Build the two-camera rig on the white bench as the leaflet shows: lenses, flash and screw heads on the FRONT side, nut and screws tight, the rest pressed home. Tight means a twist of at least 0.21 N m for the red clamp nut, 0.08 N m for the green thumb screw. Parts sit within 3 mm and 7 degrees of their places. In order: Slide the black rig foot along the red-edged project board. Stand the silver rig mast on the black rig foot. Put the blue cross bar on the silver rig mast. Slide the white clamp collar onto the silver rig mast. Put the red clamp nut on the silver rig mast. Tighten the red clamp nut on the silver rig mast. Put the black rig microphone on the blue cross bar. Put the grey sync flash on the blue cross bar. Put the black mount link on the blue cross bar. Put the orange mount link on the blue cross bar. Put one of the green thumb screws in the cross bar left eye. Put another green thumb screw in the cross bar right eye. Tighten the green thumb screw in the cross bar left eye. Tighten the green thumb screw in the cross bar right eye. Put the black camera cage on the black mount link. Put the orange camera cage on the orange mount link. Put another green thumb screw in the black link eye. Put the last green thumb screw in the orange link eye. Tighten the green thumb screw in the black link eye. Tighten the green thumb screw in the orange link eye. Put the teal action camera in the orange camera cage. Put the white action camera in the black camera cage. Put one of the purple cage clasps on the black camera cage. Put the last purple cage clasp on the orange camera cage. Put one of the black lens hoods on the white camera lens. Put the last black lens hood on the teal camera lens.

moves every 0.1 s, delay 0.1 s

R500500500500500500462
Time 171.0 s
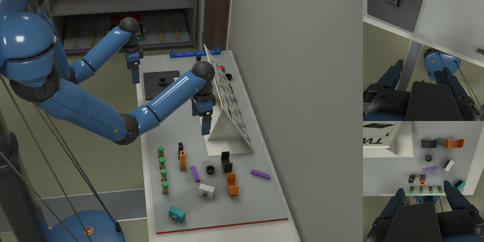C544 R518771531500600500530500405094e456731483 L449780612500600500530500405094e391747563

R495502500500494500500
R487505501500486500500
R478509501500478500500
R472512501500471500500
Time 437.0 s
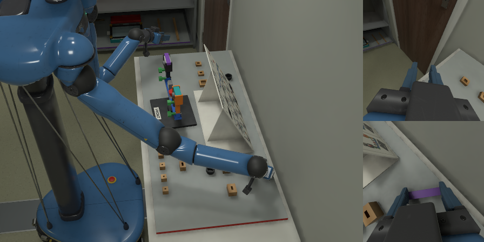C544 R579829522524580555592500460073e488771510 L480804725557545569577500436030e399807629

R500478501e499480498 L500479501e498479498
R500475501e498480498 L500476501e499479499
R500477501e499481498 L501477502e499480499
R501480501e499480498 L501480502e498480498
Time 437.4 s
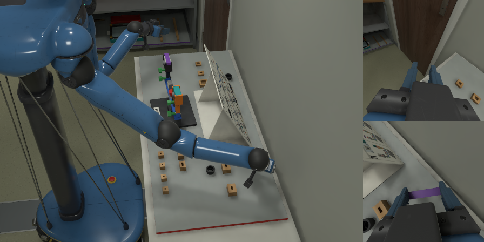C544 R579818522525580555591500460073e488762510 L480794725557545569577500436030e399798629

R501482501e500480498 L501482501e497480497
R501482501e500480498 L501483501e497480497
R500481501e499480498 L501482501e497480497
R500480501e499480498 L501481501e498479497
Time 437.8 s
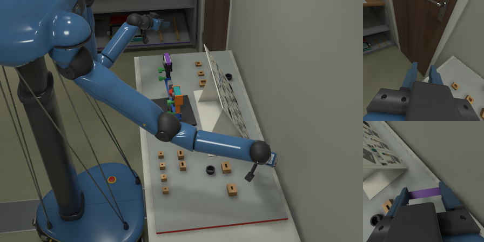C544 R579809522524580555592500460073e488754510 L480785725557545569577500436030e400790629

R501480501e500479498 L501481502e497479497
R501483501e500478498 L501484502e497479497
R501488501e501478497 L501488501e496480495
R501495501e500487498 Le496488495
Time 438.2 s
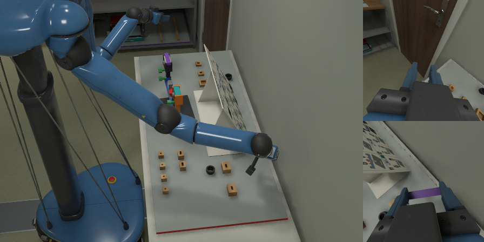C544 R579801522524580555592500460073e488744510 L480776725557545569577500436030e400780629

hold
hold
L501500502
hold
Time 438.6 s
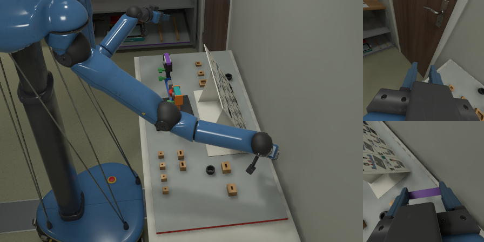C544 R579800522524580555592500460073e488741510 L480776725557545569577500436030e399777629

R500499501
R493495502500502500500
R484491503500505500500
R478488504500507500500
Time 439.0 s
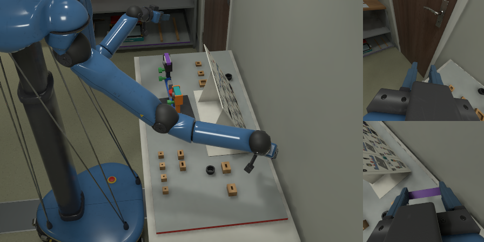C544 R577799523526580555590500457073e486744510 L480775725557545569577500436030e399777629

R473485507500508500500
R467482510500509501500
R462480512501510501500
R458479518501511500500
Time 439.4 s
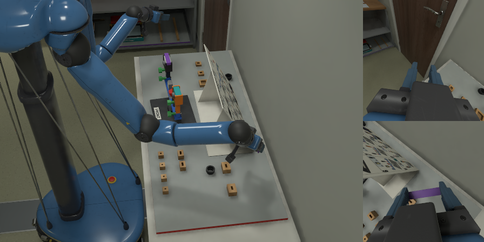C544 R564791525533580550584499445073e471759514 L480775725557545569577500436030e399777629

R455478523500513500500
R455479530500516501500
R456480536501518501500
R459484542501519501500
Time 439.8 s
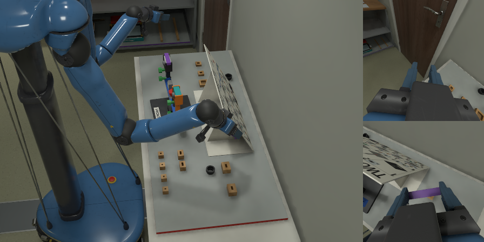C544 R544781536544580542569499428073e451771521 L480775725557545569577500436030e399777629

R463487547500519500500
R466488549500519500500
R467489550500519500500
R466488549500517500500
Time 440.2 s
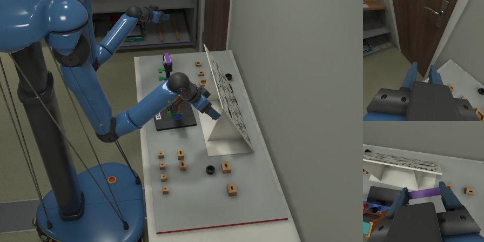C544 R527775555554580527545499411073e435776529 L480775725557545569577500436030e399777629

R464486547501516501500
R459484542501513501500
R457484537500510500500
R461489528
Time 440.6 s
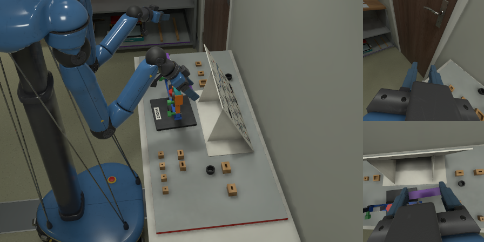C544 R510768574559579514524500403073e429777534 L480775725557545569577500436030e399777629

R469496518500501501500
R483506509
R496513503
R501511501
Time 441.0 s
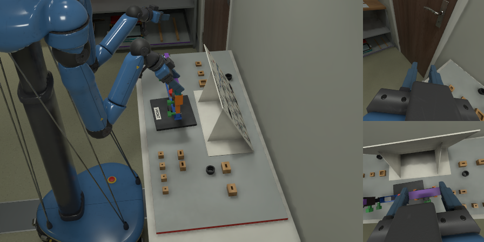C544 R498767581559579512521500402073e425777535 L480775725557545569577500436030e399777629

hold
hold
hold
R501505501504500501500
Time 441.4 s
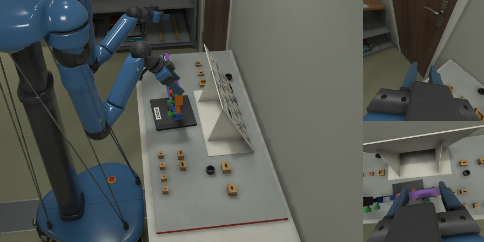C544 R498769581559580513521500402073e424777533 L480775725557545569577500436030e399777629

R502509500508500502500
R502508500506500502500
R502506501
R501504503
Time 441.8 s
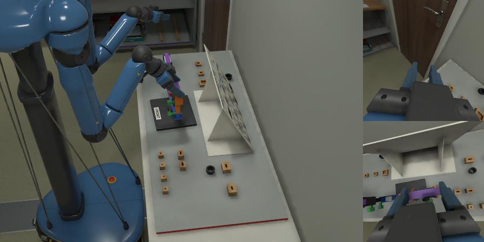C544 R499771580557580519521508402073e421777531 L480775725557545569577500436030e399777629

R500502505
hold
R501501503498500500500
R501503502495500499500
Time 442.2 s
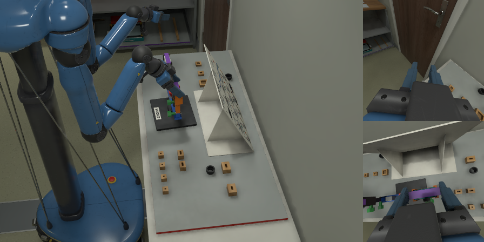C544 R498772581557580518521507402073e421777530 L480775725557545569577500436030e399777629

R501504501494500499500
R501506500496500499500
R501507500
R501508500
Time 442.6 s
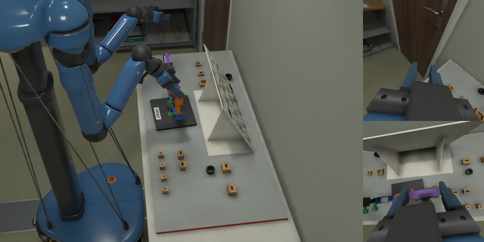C544 R499774581559580513521500402073e421777531 L480775725557545569577500436030e399777629

R501510500502500501500
R501513500
R501515502
R501515503
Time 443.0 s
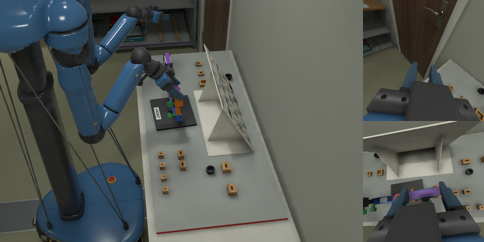C544 R498775580560579514520502402073e420777529 L480775725557545569577500436030e399777629

hold
hold
R502505505499499503500
R501497506498499503510
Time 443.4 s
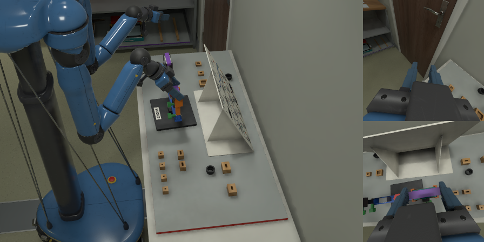C544 R498775580561579513520501402073e419778529 L480775725557545569577500436030e399777629

R502497506
R501499503
R500500501
hold
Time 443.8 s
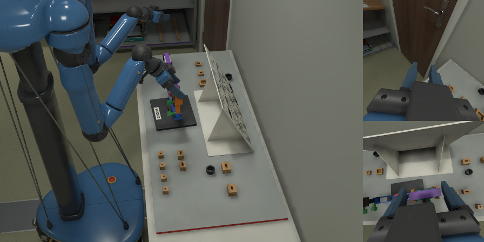C544 R499774581559580512521500402083e422778531 L480775726557545569577500436030e399778629

R501501501
R500500501 L504503500500501501522
R495492500 L516509492498504504500
R491484496500501500500 L529516482495507507500
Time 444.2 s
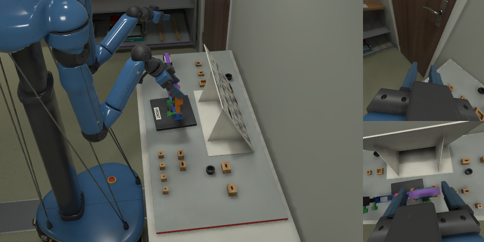C544 R498773581559580513521500402083e422777531 L481776725557546568576501435030e399777629

R499482484500502499500 L541521473494510511500
R511486472500503498500 L548524468493513513500
R525495462500504498500 L551525466492513514500
R534503457500505498500 L551525466492513514500
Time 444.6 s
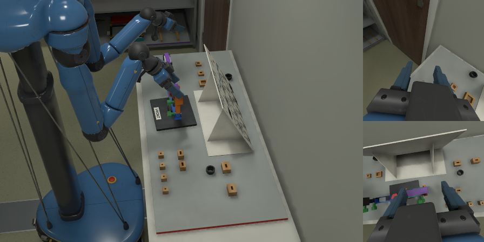C544 R499766572561579511518500402083e422777531 L499785712558561554564506424052e405778635

R538509456500505498500 L551525466492514513500
R540514458500505498500 L550526466492514513500
R540518460500505498500 L549526466492513513500
R540522461500505497500 L549526466492513513500
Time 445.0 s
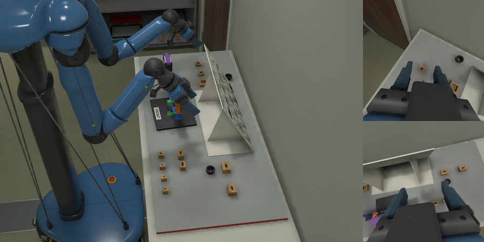C544 R516770552563577507510501401083e422777529 L521795696552578535546508412052e421776643

R539526462500505497500 L548526467492513513500
R538528464500505497500 L547526468492513513500
R536528467500505498500 L545527471492512513500
R533528469499505498500 L542527473493512512500
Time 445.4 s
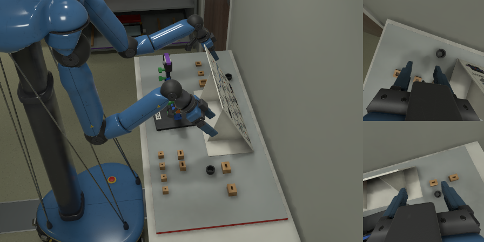C544 R532781535566575503503501400083e425777528 L542806681540590516527505404052e441768647

R528525473499504498500 L534527480494510509500
R522522477500503498500 L525526487495507506500
R514514486 L514518494
R506506496 L505508500499501501500
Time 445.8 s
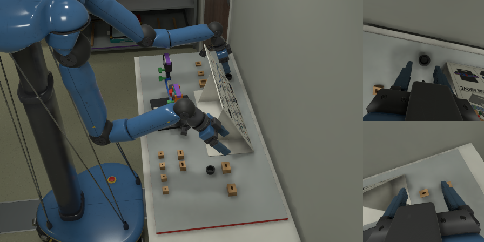C544 R543791523568573499498501400083e429777527 L555817673529596504514500401052e461756650

hold
hold
hold
hold
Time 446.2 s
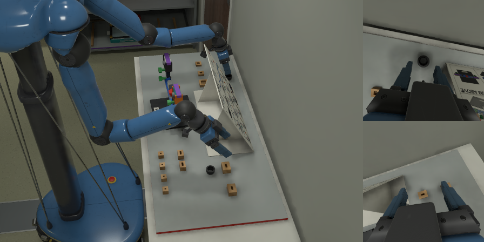C544 R544791523568573499498501400083e429777527 L556818673529596504513500401052e463754650

hold
R501501502 L502503503
R501501502 L502504503
hold
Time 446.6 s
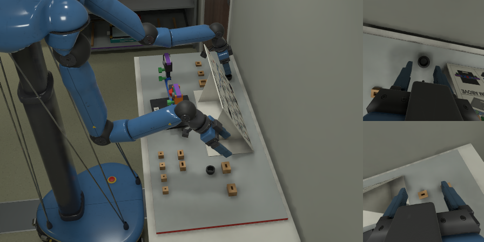C544 R544792523568573499498501400083e429777527 L556818673529596504513500401052e463754651

hold
L502503501
L505513500
L509524500
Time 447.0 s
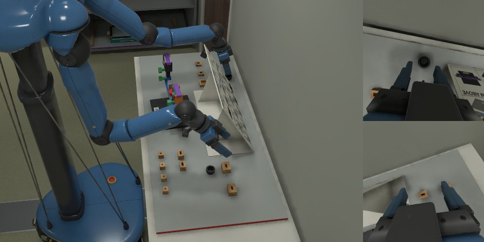C544 R544792523568573499498501400083e429777527 L556819673529596504513500401052e463753651

L509526501
L508521502500500499500
L505512502
L502505501
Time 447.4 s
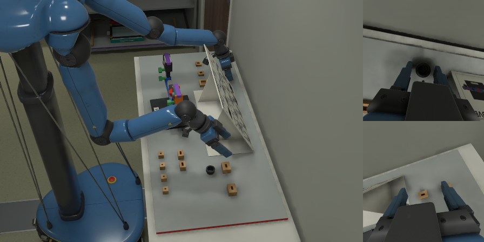C544 R544792523568573499498501400083e429777527 L559829673529596504513500401052e469747652

hold
L501502501500500500472
hold
hold
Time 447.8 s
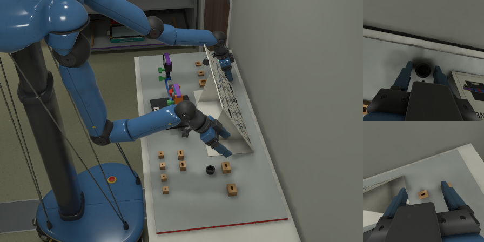C544 R544792523568573499498501400083e429777527 L559829673530595504513500401052e470747652

hold
hold
hold
hold
hold
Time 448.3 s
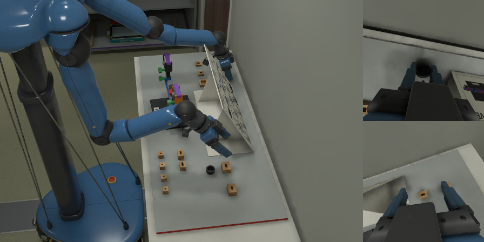C544 R544792523568573499498501400083e429777527 L559829673530595504513500401035e469747652

R501501502500500500460 L503491502
R501501502500500500460 L503478503
R501501501500500500460 L503468506
L504466507
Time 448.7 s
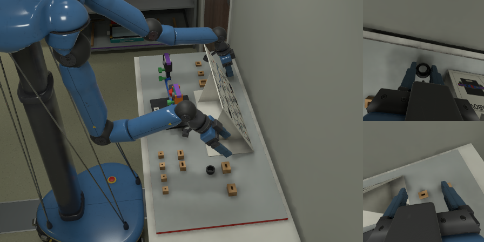C544 R544792523568573499498501400078e429777527 L559822674530595504513500401035e468749652

R501500501500500500460 L504478501
R501500501500500500460 L501493495
R501501501500500500460 L499497496
R501501501499500500460 L498495499
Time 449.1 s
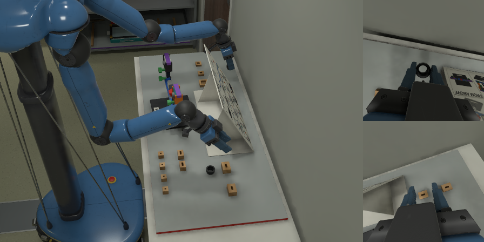C544 R544791523569573499498501400033e429777527 L560813673530595504513500401035e466750651

hold
hold
R501501502
hold
hold
